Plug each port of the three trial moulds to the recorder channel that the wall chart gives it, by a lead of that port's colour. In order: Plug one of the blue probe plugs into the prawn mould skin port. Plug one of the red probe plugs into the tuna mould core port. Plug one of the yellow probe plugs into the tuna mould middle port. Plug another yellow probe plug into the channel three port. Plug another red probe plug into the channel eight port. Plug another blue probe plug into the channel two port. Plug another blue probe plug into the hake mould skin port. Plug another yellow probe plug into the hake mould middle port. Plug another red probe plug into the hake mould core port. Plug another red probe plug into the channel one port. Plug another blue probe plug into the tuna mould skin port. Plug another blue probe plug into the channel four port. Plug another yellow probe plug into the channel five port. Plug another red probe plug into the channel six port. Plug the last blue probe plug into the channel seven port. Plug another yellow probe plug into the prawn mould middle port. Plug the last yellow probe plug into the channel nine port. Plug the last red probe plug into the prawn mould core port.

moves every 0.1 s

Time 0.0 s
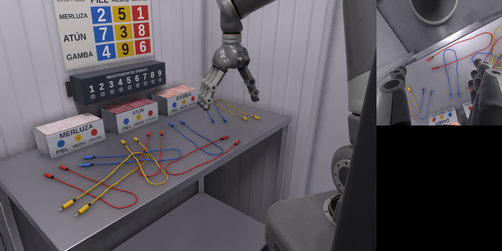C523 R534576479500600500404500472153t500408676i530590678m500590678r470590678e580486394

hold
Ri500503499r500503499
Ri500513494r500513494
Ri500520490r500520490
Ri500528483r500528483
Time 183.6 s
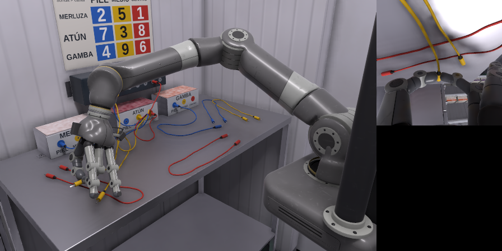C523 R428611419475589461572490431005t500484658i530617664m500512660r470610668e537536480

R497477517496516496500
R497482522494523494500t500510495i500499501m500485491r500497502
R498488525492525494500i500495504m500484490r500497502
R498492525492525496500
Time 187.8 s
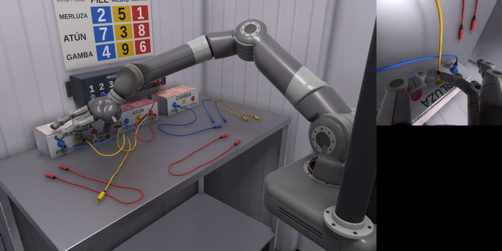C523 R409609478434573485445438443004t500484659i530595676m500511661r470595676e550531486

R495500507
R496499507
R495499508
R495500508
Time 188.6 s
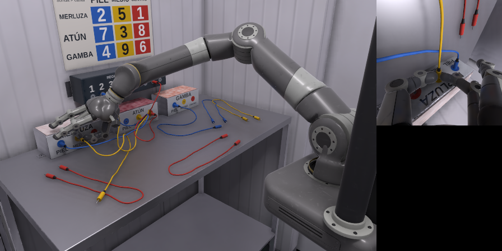C523 R407609480434573485445438443004t500484659i530595676m500512661r470595676e548533486

hold
hold
R499500503
hold
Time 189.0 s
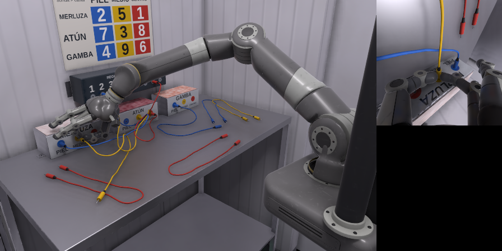C523 R407609481433573485445438443004t500484659i530595676m500511661r470595676e548534486

R500500502t500511494m500484491
R501500500t500502499m500497499
R502500498t500499500m500501500
Rt500497500m500503500
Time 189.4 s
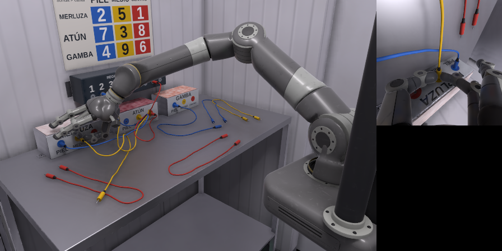C523 R407609480433573485445438443005t500484659i530595676m500512661r470595676e548533486

R502500497t500495500m500504500
R503502494501501501500t500496500i500508496m500505500r500508496
R504504491t500498499i500517491r500517491
R504504490502501502500i500523486m500502499r500517490
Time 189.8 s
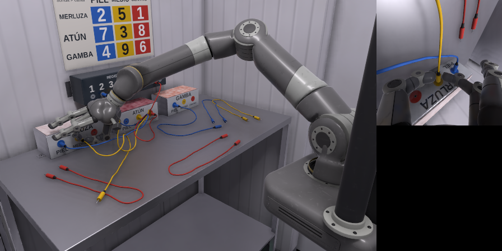C523 R408610478432572487445438443013t500480658i530607671m500517661r470606671e549531485

R503503493i500519487r500516490
R502501496i500510492r500512491
Ri500507494r500511491
Ri500505496r500507494
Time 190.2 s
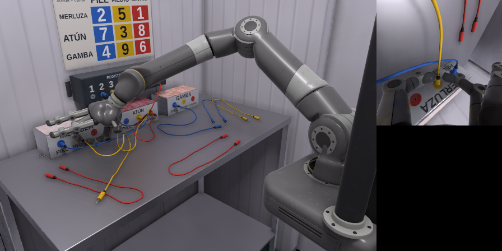C523 R409611476431572488446438443013t500480658i530622660m500517660r470621660e550529484

Rr500505496
Rt500505500m500495500
Ri500501499
Rt500505500m500495500
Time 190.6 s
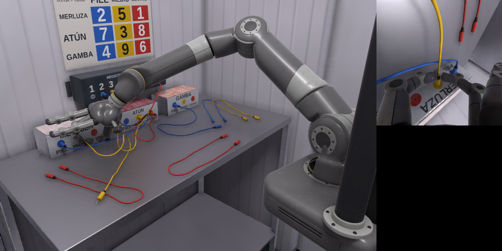C523 R409611476431572488446438443006t500484658i530623659m500513660r470624658e550529484

Rt500504500m500495500
Rt500504500m500495500
Rt500500499m500498499
R500500500t500507496i500499501m500488493r500499501
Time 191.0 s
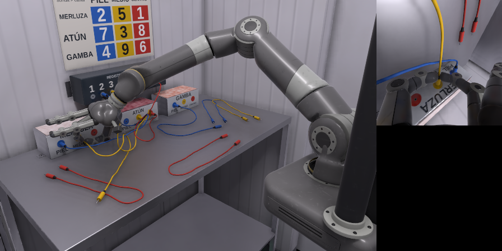C523 R409611476431572488446438443003t500485658i530623659m500511661r470623658e550529484

Rt500513491i500495504m500479486r500495504
Rt500516490i500492507m500475483r500491507
Ri500491507r500491507
Ri500492506r500492506
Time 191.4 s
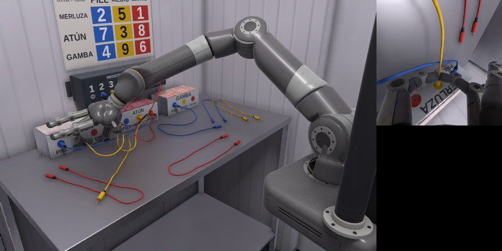C523 R409611476432572488446438443000t500486658i530615665m500509660r470615665e550529484

Ri500492506r500492505
Rt500516490i500493505r500492505
R499499503r500492505
R498499504i500499501r500492505
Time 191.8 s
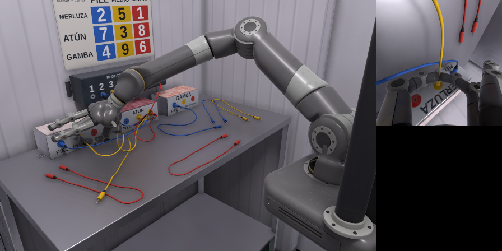C523 R409611476432572487446438443000t500487658i530607671m500510660r470605671e549529484

R497498506r500492504
R496498507
R496498509
R495498510r500496502
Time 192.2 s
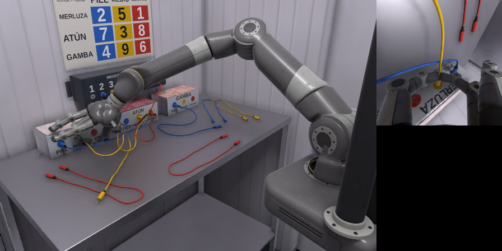C523 R408611477432572487446438443000t500487658i530607671m500510660r470598675e549530484

R494498510
R495498509
R495498509501501501500
hold
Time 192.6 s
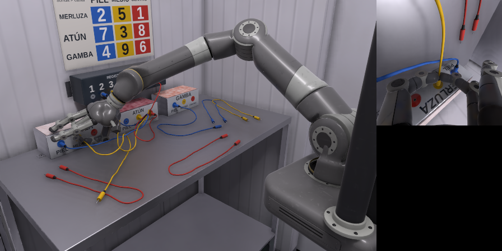C523 R408611477432572487446438443000t500487657i530607671m500510660r470595676e549531485

hold
R498499504t500514491i500502498m500477485r500501499
R500500500t500507495i500505496m500487491r500511494
R500500499t500497499i500515489m500501498r500521487
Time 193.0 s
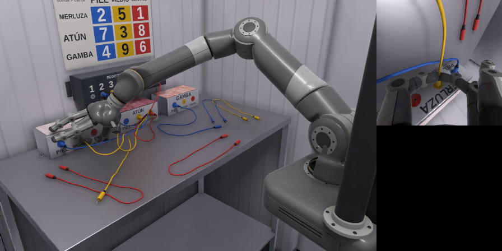C523 R408611477431572488446438443000t500487658i530605672m500510660r470600673e549529484

Rt500492501m500509500r500522486
R501500500t500492501i500513490m500510501r500516489
R502498499t500493501i500505496m500509501r500510492
R505488498t500497500i500505496m500503500r500507494
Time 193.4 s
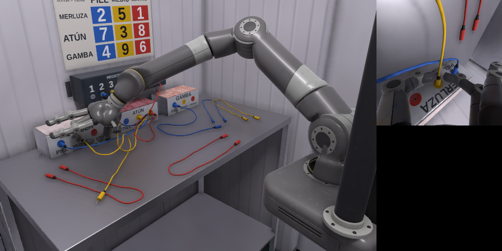C523 R409611477431572488446438443018t500479658i530618663m500519660r470620660e549529484

R508476497r500505496e511490499
R509463493501499499500t500501500i500505496m500499500
R507458488503498497500i500504496
R498472475509496491500
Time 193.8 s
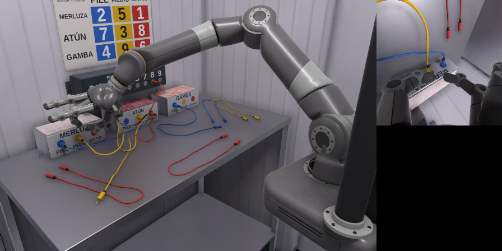C523 R412595473434574490445442440017t500479658i530623658m500519660r470625657e554521481

R488493463516494486500e466483461
R483506458519493485500
R484510461519493486500
R486513465519494488500
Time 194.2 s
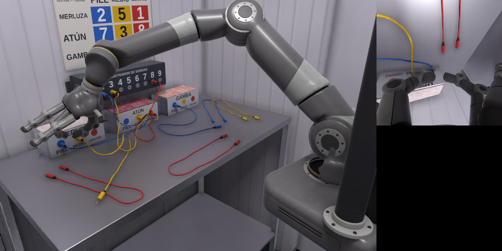C523 R406598456450587506444473422016t500480658i530624657m500519660r470625657e539517463

R486519466518494489500
R490522474514496492500
R497522487
R501517497502500499500
